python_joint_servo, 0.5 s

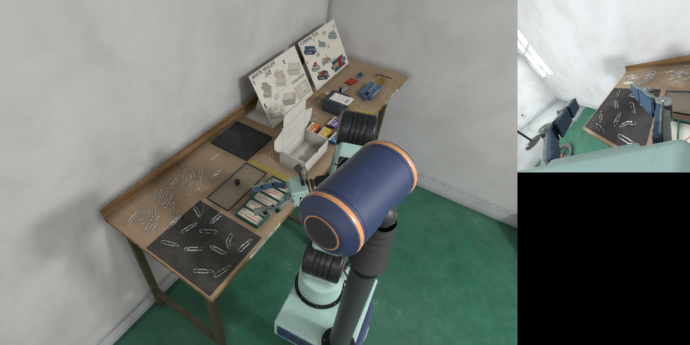R joints 83 26 9 138 66 82 27, 337 -153 245, 81 56 -19, 53 -83 -17, 113. Torso joints 382. Base. Camera -94 554 1186, 36 -62 -70, -87 -49 -2
arm.servo_j([1.455, 0.459, 0.152, 2.404, 1.158, 1.424, 0.466])
arm.gripper.move(0.113)
torso.move(0.382)
base.move(0.000, 0.000, 0.000)

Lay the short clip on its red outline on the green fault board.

arm.servo_j([1.206, 0.488, 0.239, 2.376, 1.156, 1.131, 0.458])
arm.gripper.move(0.037)
